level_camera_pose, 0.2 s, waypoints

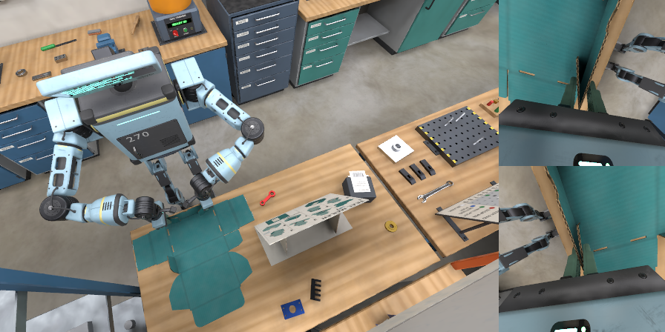R -423 1097 338, 12 99 5, 32 1 -95, 7. L -255 1097 409, -11 99 -6, -47 0 88, 20. Base. Camera 1151, -3 87 49, 100 4 0
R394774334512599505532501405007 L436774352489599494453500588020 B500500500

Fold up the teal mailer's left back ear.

R394774334512599505532501405000 L440774354489599494454500589053
